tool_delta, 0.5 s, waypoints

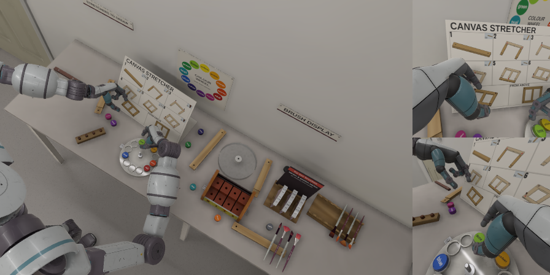R -162 1626 725, -57 82 2, 3 -1 100, 30, tips 22 23 153, 22 93 154, 9 54 92. L -283 1550 892, 51 82 -26, -45 0 -89, 31, tips 21 -23 154, 22 -93 155, 9 -54 93. Base. Camera 1682, 9 90 42, 99 -10 0

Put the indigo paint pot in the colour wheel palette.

R435469310471504540501t500500500i500499500m500500500 L500500500500500500501t500500500i500500500m500500500 B500500500
